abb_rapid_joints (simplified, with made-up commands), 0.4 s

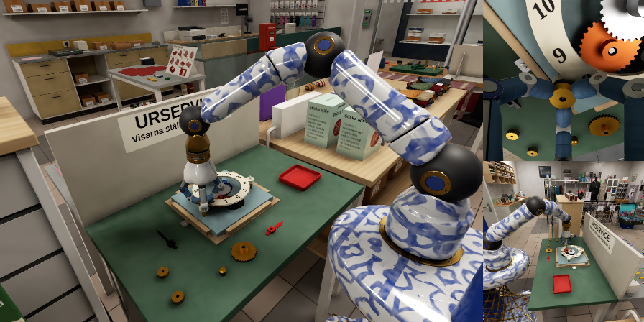R joints 3 52 47 86 -41 60 -153, 530 243 64, 0 2 -100, -89 -46 0, 19, tips 0 -18 131, 15 8 131, -15 9 131. Torso joints 524. Base. Camera 11 580 549, 63 -60 -49, -70 -72 -2
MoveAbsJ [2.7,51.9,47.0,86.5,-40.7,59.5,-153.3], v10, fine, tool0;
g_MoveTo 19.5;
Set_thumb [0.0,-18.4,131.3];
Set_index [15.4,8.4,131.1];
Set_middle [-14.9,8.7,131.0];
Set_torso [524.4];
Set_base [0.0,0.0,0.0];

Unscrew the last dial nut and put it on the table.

MoveAbsJ [4.0,52.4,49.0,86.8,-42.5,60.0,-162.6], v20, fine, tool0;
g_MoveTo 4.6;
Set_thumb [0.0,-12.9,128.2];
Set_index [7.7,1.2,125.1];
Set_middle [-7.2,3.3,125.9];
